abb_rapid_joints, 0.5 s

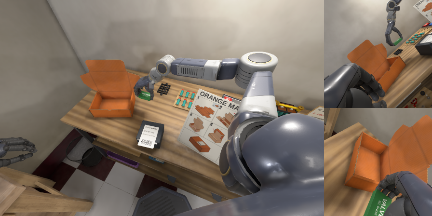R joints 45 91 -101 81 98 -43 -11, 582 -161 150, 2 -2 -100, 72 69 0, 65, tips 15 8 124, 21 87 125, 4 88 125, -12 88 122, -27 83 109. L joints 86 73 -90 77 140 -69 -86, 466 335 176, 24 -44 -87, -42 76 -50, 5, tips 15 -37 124, 21 -57 125, 4 -57 125, -12 -58 122, -27 -59 109. Torso joints 604. Base. Head -26 50. Camera 102 -33 640, 57 -28 -77, -44 -90 0
T_ROB_R: MoveAbsJ [45.3,90.9,-100.7,81.4,98.2,-42.7,-11.3], vmax, fine, tool0;
T_ROB_R: g_MoveTo 64.7;
T_ROB_R: Set_thumb [15.1,7.7,124.4];
T_ROB_R: Set_index [21.2,87.2,125.3];
T_ROB_R: Set_middle [3.9,87.5,125.3];
T_ROB_R: Set_ring [-12.2,87.6,121.7];
T_ROB_R: Set_little [-27.3,83.4,109.4];
T_ROB_L: MoveAbsJ [85.9,72.6,-90.4,77.5,140.2,-69.3,-85.5], vmax, fine, tool0;
T_ROB_L: g_MoveTo 5.1;
T_ROB_L: Set_thumb [14.7,-36.7,124.0];
T_ROB_L: Set_index [20.6,-56.7,125.4];
T_ROB_L: Set_middle [4.2,-57.0,125.3];
T_ROB_L: Set_ring [-12.0,-57.8,122.0];
T_ROB_L: Set_little [-27.5,-59.4,109.3];
Set_torso [604.2];
Set_base [0.0,0.0,0.0];
Set_head [-25.8,50.5];

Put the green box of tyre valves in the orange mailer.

T_ROB_R: MoveAbsJ [23.3,84.9,-96.1,56.7,101.7,-45.4,-32.1], vmax, fine, tool0;
T_ROB_R: g_MoveTo 49.7;
T_ROB_R: Set_thumb [15.2,22.6,123.4];
T_ROB_R: Set_index [21.1,78.5,125.3];
T_ROB_R: Set_middle [3.9,82.6,124.3];
T_ROB_R: Set_ring [-12.7,85.8,121.7];
T_ROB_R: Set_little [-27.4,83.4,109.4];
T_ROB_L: MoveAbsJ [86.0,72.8,-90.3,77.7,140.3,-69.3,-85.3], vmax, fine, tool0;
T_ROB_L: g_MoveTo 5.4;
T_ROB_L: Set_thumb [14.7,-36.4,124.1];
T_ROB_L: Set_index [20.6,-56.9,125.5];
T_ROB_L: Set_middle [4.2,-57.1,125.4];
T_ROB_L: Set_little [-27.4,-60.0,109.4];
Set_torso [602.8];
Set_base [0.0,0.1,0.0];
Set_head [-25.7,50.5];
